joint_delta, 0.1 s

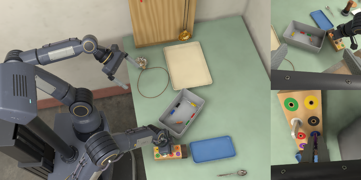R joints -48 46 -20 105 -28 27 54, 470 10 842, 34 1 -94, -3 100 0, 5. L joints 6 -38 -4 122 15 54 133, 313 250 1137, 69 -37 -62, -44 -90 5, 110. Torso joints 454. Camera 414 -386 2193, -7 47 -88, 100 -3 -9

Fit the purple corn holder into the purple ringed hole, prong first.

R500495501500501505498495
